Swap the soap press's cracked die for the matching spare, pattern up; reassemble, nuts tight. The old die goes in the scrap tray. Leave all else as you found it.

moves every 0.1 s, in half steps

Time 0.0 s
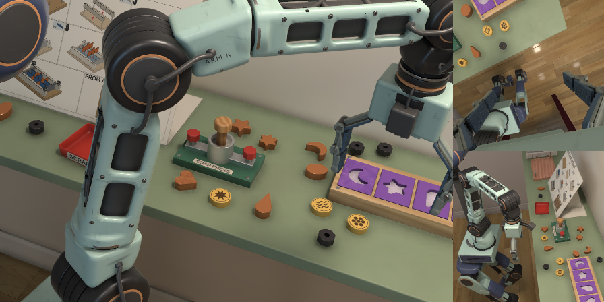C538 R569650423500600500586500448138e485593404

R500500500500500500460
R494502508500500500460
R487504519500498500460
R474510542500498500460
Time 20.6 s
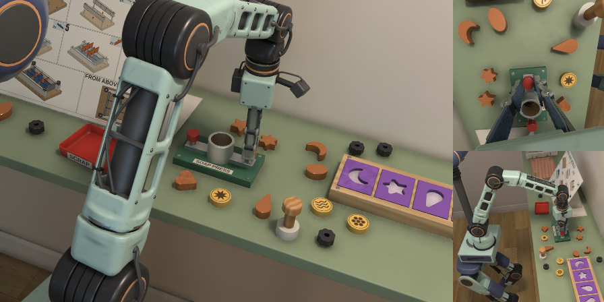C538 R529699506500600499493499400027e489601433

R501500502502380499500
R501500502502382499500
R501500502502382499500
R501500502502380499500
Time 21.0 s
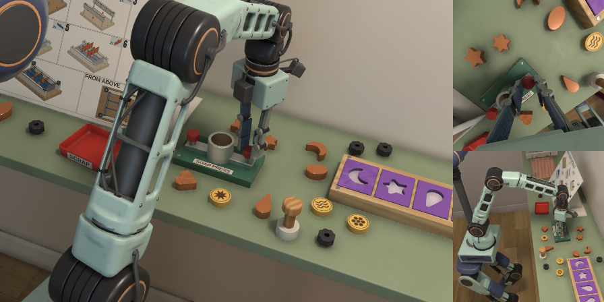C538 R529699506500600500574500432027e492601431

R501500504500380500500
R501500504500382500500e522504491
R501500504501384502500
R501500504503380501500
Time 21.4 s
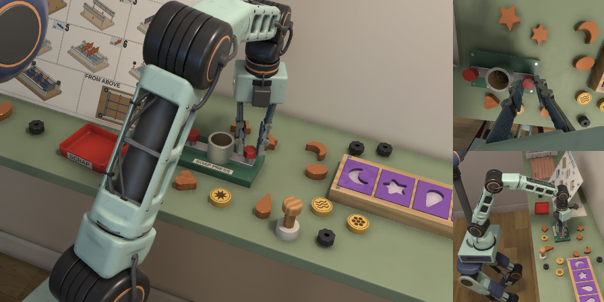C538 R529699505500600499600500504027e496602429

R499498504503382501500
R499498504500382500500
R499498503500380500500
R499498503501382502500
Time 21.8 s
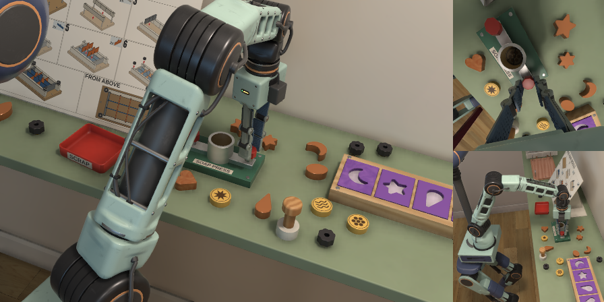C538 R529699506501600500549500587027e500602427

R499498503501382502500
R499498503500380500500
R499498503500380500500
R499498503500380500500
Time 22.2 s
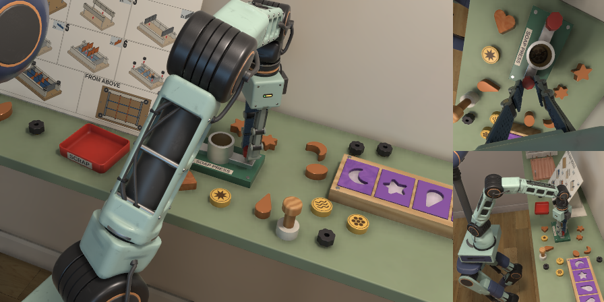C538 R529699506500600500463500593027e504603426

R499498503500382500500
R499498503500382500500
R499498503500408500500e526508489
R500498500500456500500
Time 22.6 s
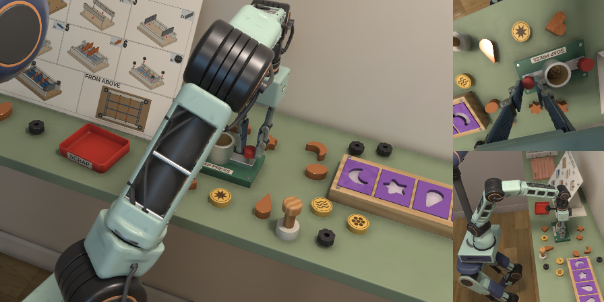C538 R529699506500600500407500536027e510605424

hold
hold
R500498500500502500511
hold
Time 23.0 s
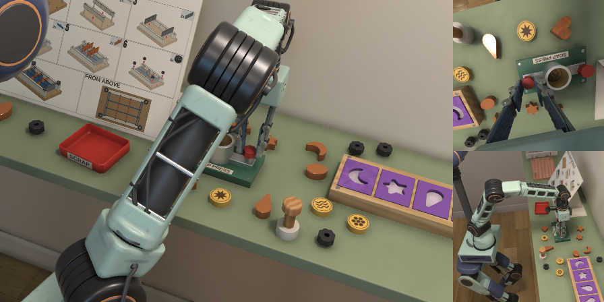C538 R529699506500600500405500531027e510605423

R500498500
hold
R500500500500508500500
R500502500500548500500
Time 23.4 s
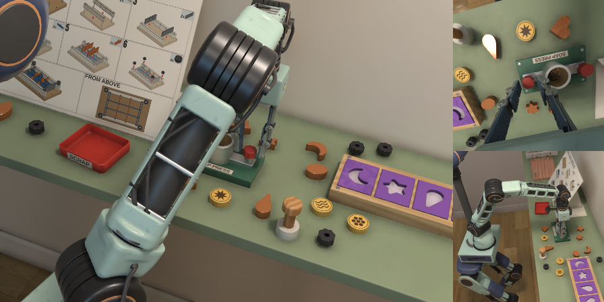C538 R529699506500600500405500532038e510605424

R500502500500594500500
R500500500500614500500
R500498500500618500500
R500500500500618500500
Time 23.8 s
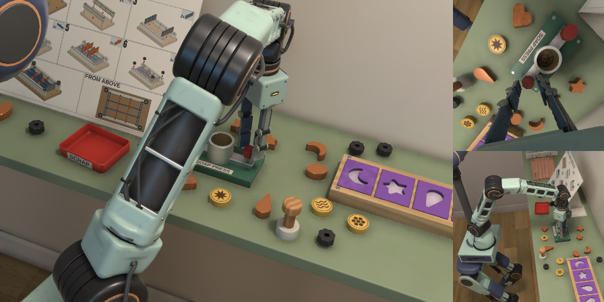C538 R529699506500600500457500590038e505603426

R500500500500620500500
R500500500500618500500
R500500500500620500500
R500500500500618500500
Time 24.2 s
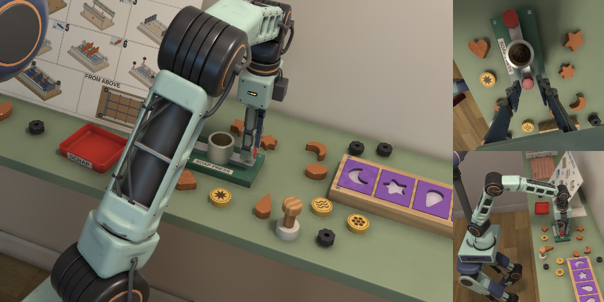C538 R529699506500600500534500594038e500602427

R499500498500618500500
R499502498501620502500
R500500500500618500500
R500500500500618500500
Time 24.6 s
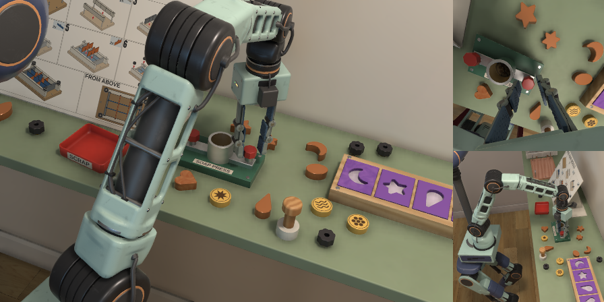C538 R529699506500600500598500521038e496601429

R498500501500618500500
R500500500500618500500
R500500500500618500500
R500500500500618500500
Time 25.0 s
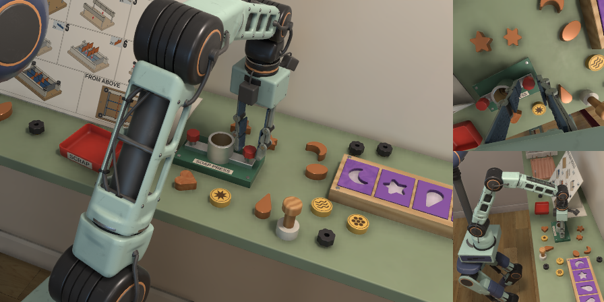C538 R529699506500600500584500446038e492601431

R500500500501620502500
R500500500500618500500
R500500500500618500500
R500500500500618500500e493500504
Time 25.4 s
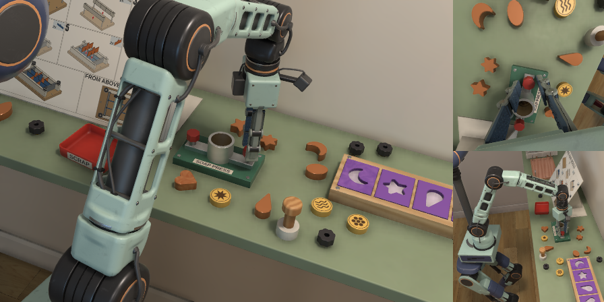C538 R529699506500600500499500400038e489601433

R500500500500618500500
R500502500500618500500
R498502501500618500500
R500500500500620500500
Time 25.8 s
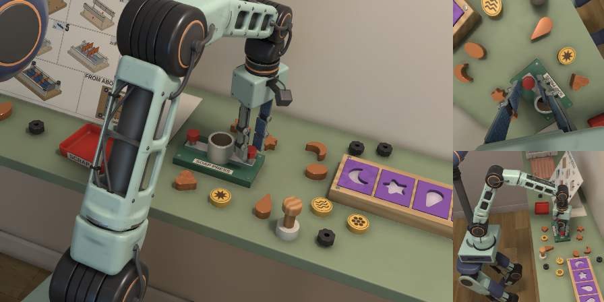C538 R529699506500600500428500430038e487601434

R500500500500618500500
R500500500500618500500
R500500500500612500462
R500500500500568500500
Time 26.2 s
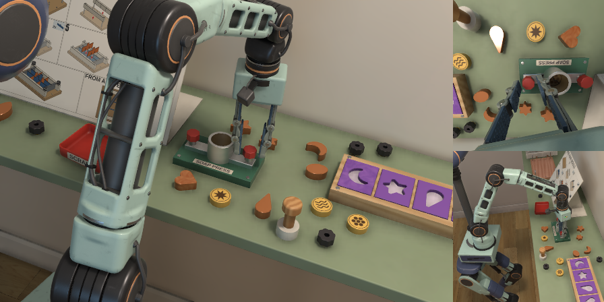C538 R529699506500600500402500522037e484601436

R500500500500524500500
hold
hold
hold
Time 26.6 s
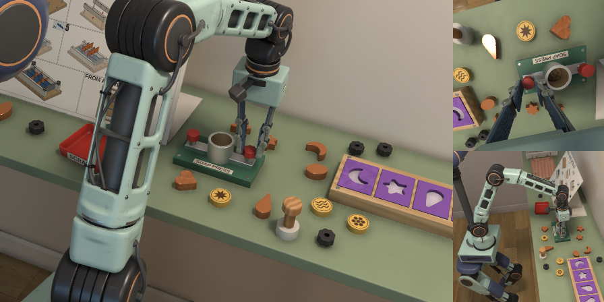C538 R529699506500600500405500532027e484602436

R500500500500490500500
R500500500500450500500
R500498500500406500500
R500498500500386500500
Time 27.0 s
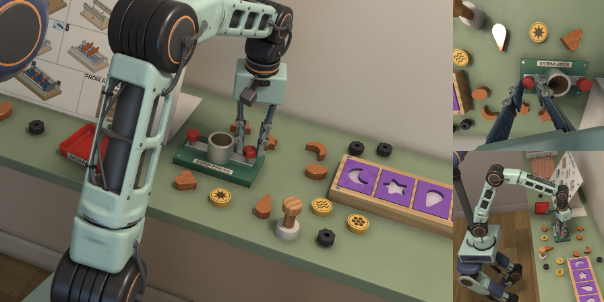C538 R529699506500600500400500506027e485601435

R500498500500382500500
R500498500500380500500
R500498500500382500500
R500498500500380500500
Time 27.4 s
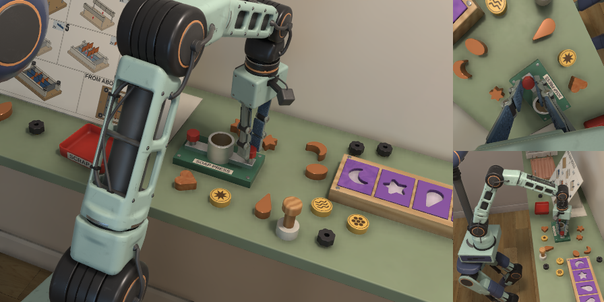C538 R529699506500600500433500426027e488601434

R500498500500382500500
R501498502500382500500
R501498502500380500500
R501496502502382499500
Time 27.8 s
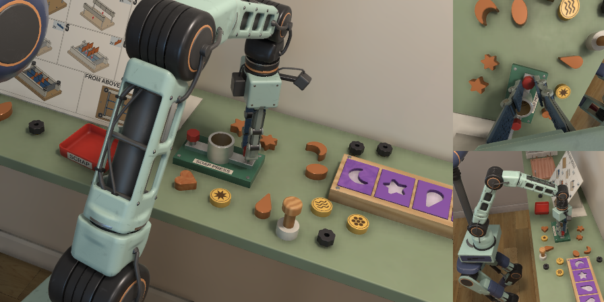C538 R529699506500600500516500401027e491601432

R501496502500382500500
R501496502500382500500
R501496502502382499500
R501496504502380499500
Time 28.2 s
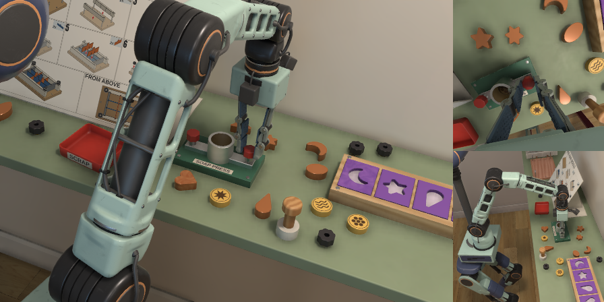C538 R529699505500600500592500461027e493601430

R501496504500380500500e522504491
R501496504500382500500
R501494504503382501500
R499494503503380501500
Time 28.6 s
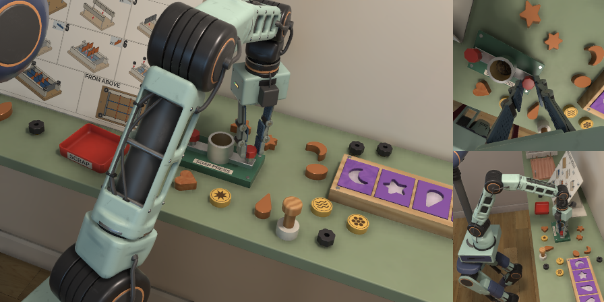C538 R529699505500600500588500547027e498602428

R499494503502380499500
R499494503500382500500
R501498502500382500500
R501502502500382500500
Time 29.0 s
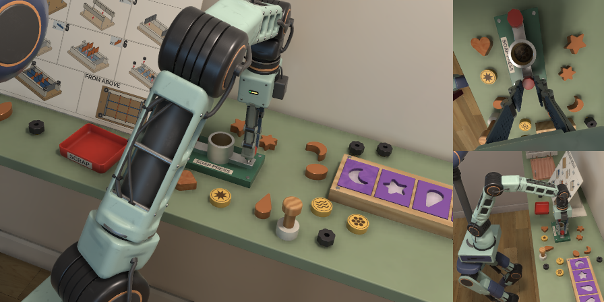C538 R529698506500600499518501598027e501603427

R500500500502382499500
R500500500502382499500
R501498502500382500500
R500500500500382500500
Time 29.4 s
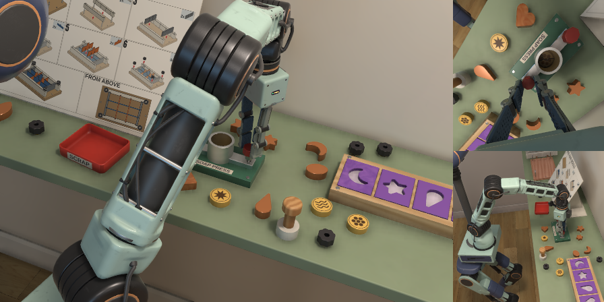C538 R529698506500600500434500575027e506604425

R500500500500390500500e532510487
R500500500500430500500
R503500501500476500500
hold
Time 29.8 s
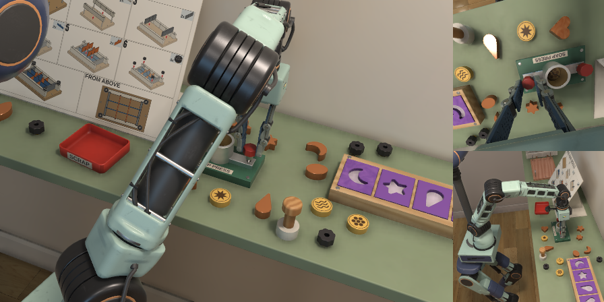C538 R529698506500600500405500531027e510605423

R500500500
R500498500
R500488500
R500474500500504500500
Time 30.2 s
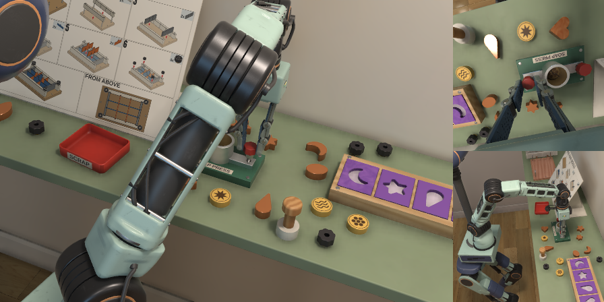C538 R529697506500600500405500532027e510605423

R506464498500530500500
R511460494500562500500
R514468491500586500500
R516480491500598500500
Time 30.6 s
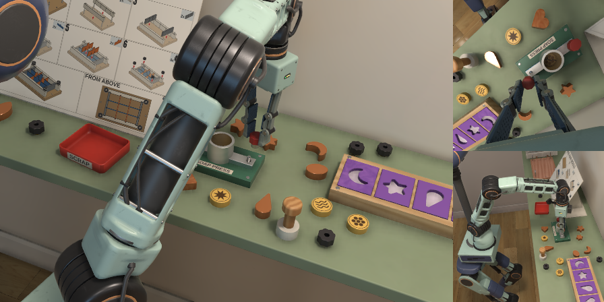C538 R531689505500600500426500567027e506603422

R516490492500600500500
R518496492501602502500
R518498490500600500500
R518500490498600501500
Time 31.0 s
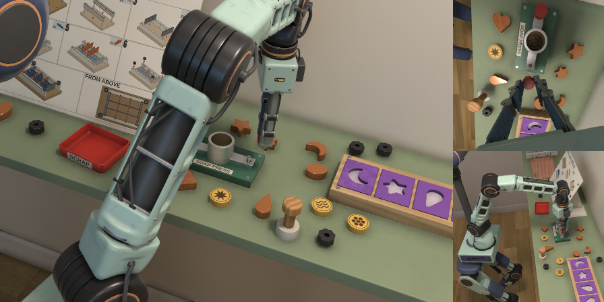C538 R535688503500600500502500600027e502601423

R516500492498600501500
R516500492500600500500e496500501
R518500490500600500500
R518502490500600500500
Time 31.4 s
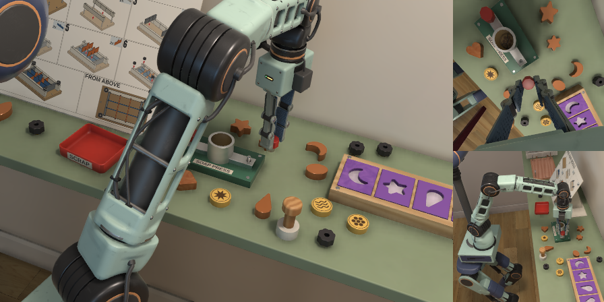C538 R539688501500600500564500577027e501601423

R516504492500600500500
R516506492500600500500
R518510492500598500500
R518516492500598500500
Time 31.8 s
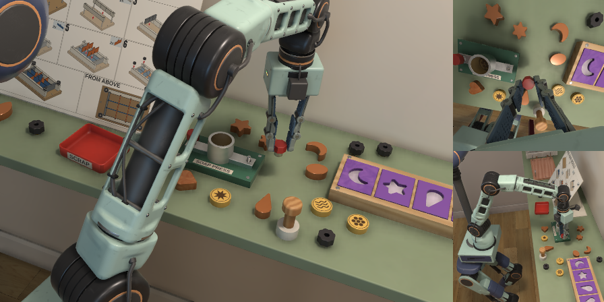C538 R543690499500600500600500503027e500601425

R516524491500598500500
R514532491500594500500
R513550494500572500500
R509564495500548500500
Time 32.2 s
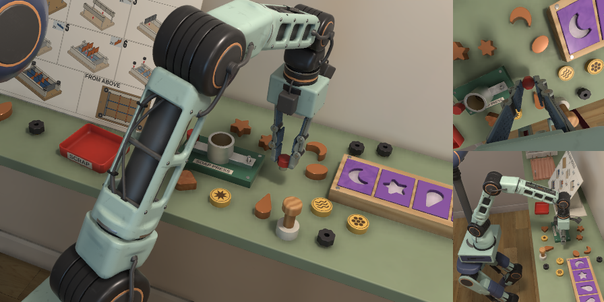C538 R546699497500600500584500445027e500602427

R503560497500524500500
R500544500
R500526500
R500514500500500500500
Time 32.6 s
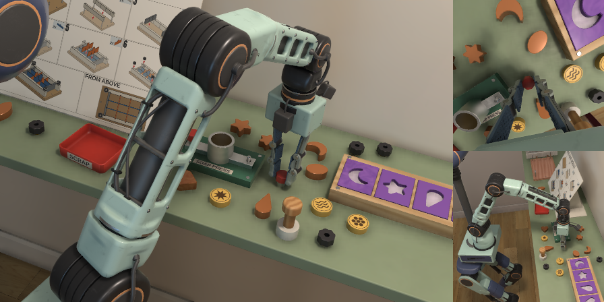C538 R546707497500600500580500440027e501604430

R500506500
hold
hold
R500500500
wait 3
R500500500500500500513
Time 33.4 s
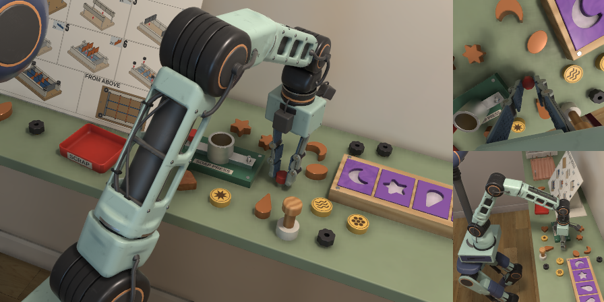C538 R546707497500600500580500440027e501604430

hold
hold
hold
R500494500
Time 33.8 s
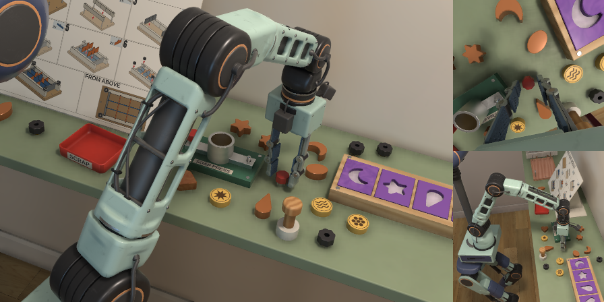C538 R546707497500600500580500440040e501604430

R500480500
R496458501500506500500
R489434504500520500500
R477424512500540500497
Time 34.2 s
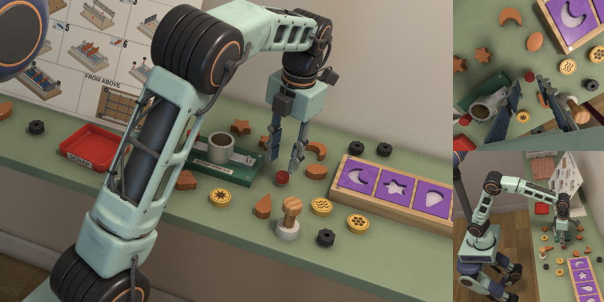C538 R545696498500600500573500432040e499602428

R459440518500570500500
R448464521500592500500
R442484523498600501500
R445496525498600501500
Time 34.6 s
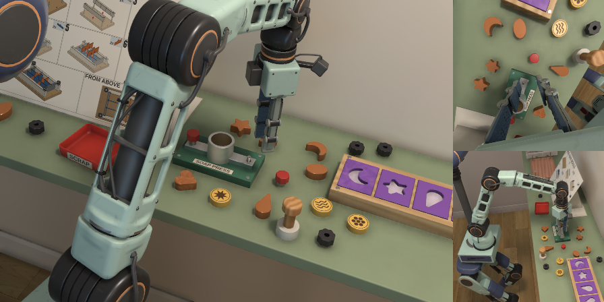C538 R533689502500600500514500401037e492600428

R445500525500600500500
R444500523501600502500
R444500523501600502500
R445502525500600500500
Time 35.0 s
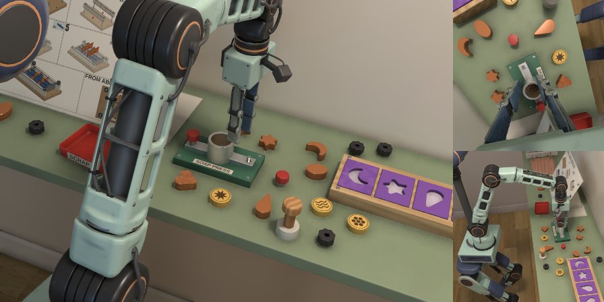C538 R521689508500600500442500419037e486599430

R445500525500600500500
R444500523500600500500
R444500523500600500500
R452500520500588500500
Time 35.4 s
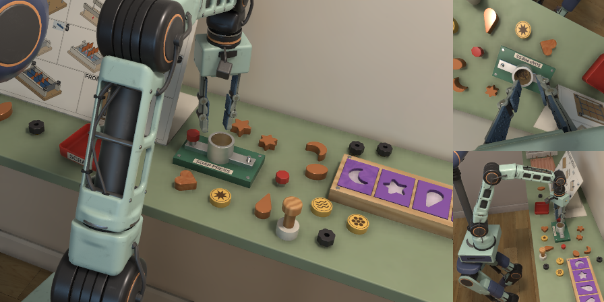C538 R509689513500600500402500479037e481600432

R469500514500560500500
R482502508500534500500
R487502504500524500500
R487502504500522500500
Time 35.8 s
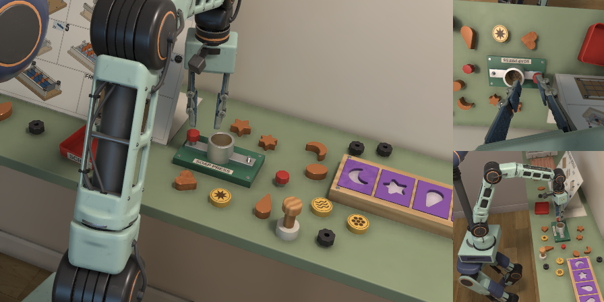C538 R505689514500600499400500504037e479600433

R487502506501522502500
R487504506500522500500e487502504
R489502504500522500500e460504513
R487502504500522500500e437506521
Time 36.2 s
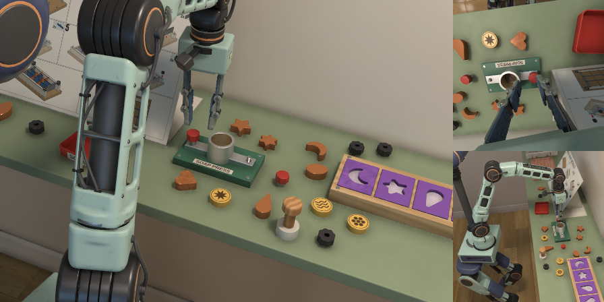C538 R502690516500600500403500524037e474600435

R485506507500524500500e425514529
R485516507500528500500e417524536
R489514506499522498500e432524529
R496506501501512497500e465512514
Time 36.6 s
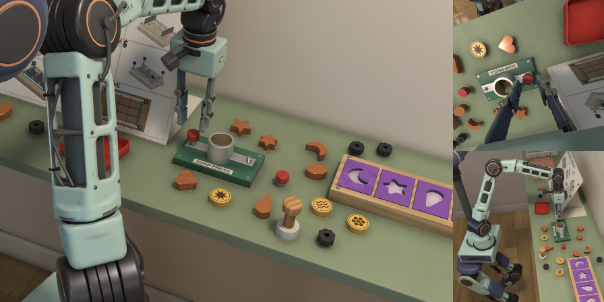C538 R499693517500600500408500539037e458604442

hold
R502500499500500500500
R501500502
hold
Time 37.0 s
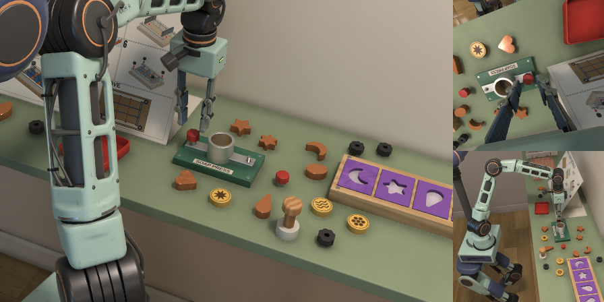C538 R499692517500600500408500540037e457605442

R502506499
R500516500
R500526500
R500534500
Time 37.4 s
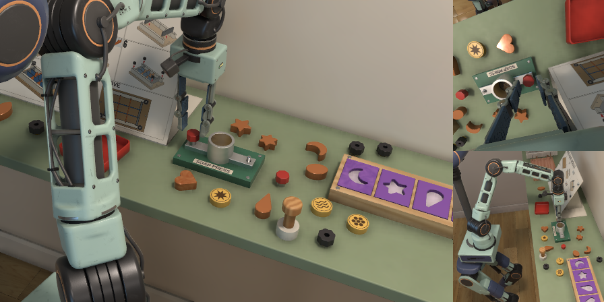C538 R499697517500600500408500540037e457605443

R500530500
R500516500
R500504500500500500463
hold
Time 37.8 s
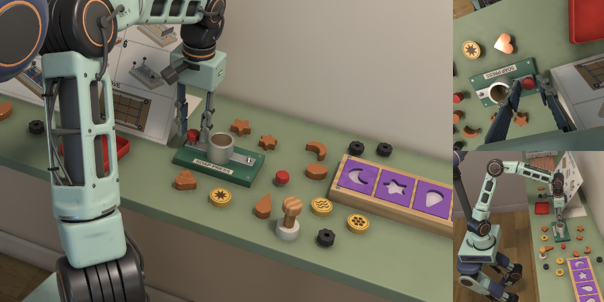C538 R499700517500600500408500540037e457606444

hold
hold
hold
hold
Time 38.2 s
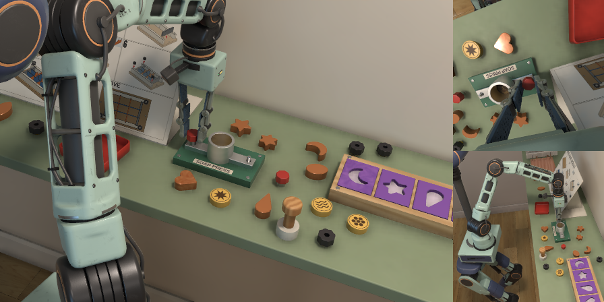C538 R499700517500600500408500540027e457606444

R500500500500474500500
R500500500500426500500
R500500500500394500500
R500500500500386500500
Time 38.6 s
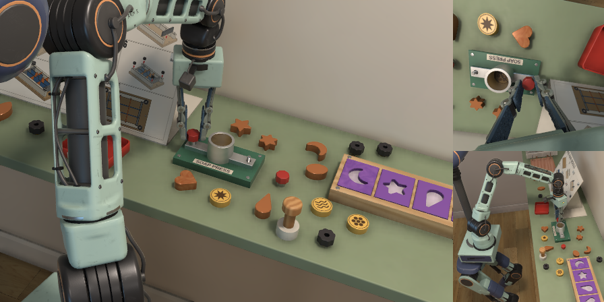C538 R499700517500600500400500494027e460605443

R498500501500382500500
R498500501500382500500
R498498501500384500500
R498498501500382500500
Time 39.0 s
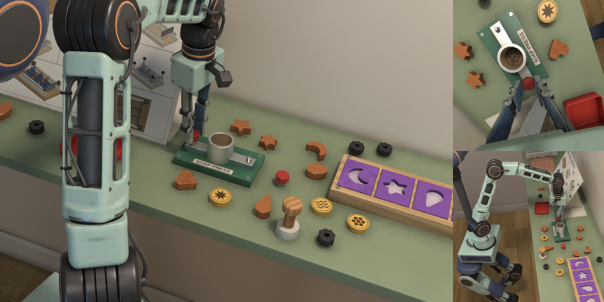C538 R499700517500600500451500413027e466603440

R498498501500384500500
R498498501498384501500
R498498501498382501500
R498498501498384501500
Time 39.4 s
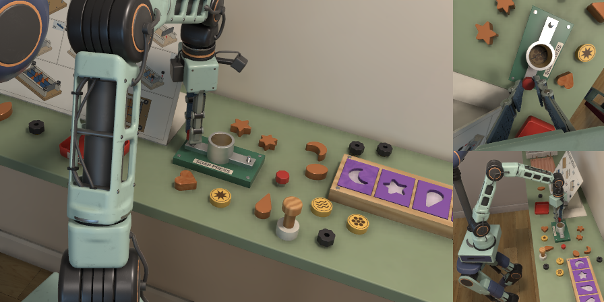C538 R499700517501600500536500407027e470602439

R498498501498384501500
R498498501498384501500
R498498501498384501500e511500501
R498498501498382501500
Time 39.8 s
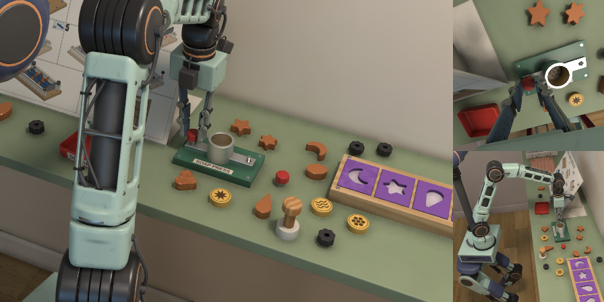C538 R499700517500600500591500458027e474601438

R498498501499384498500
R498498501499384498500
R498498501500382500500
R498498501500384500500
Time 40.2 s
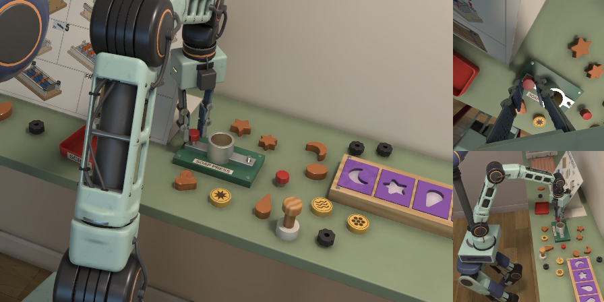C538 R499700517500600500584500554027e478601437

R498498501500382500500
R498498501500382500500
R498498501500384500500
R498498501500382500500
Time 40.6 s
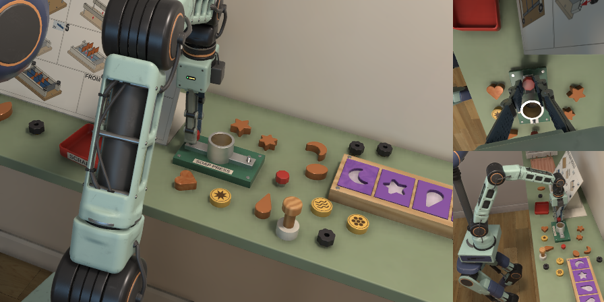C538 R499700517500600500512500599027e481601436

R498498501500382500500
R498498501500384500500e508500497
R499498503500382500500
R499498503500384500500
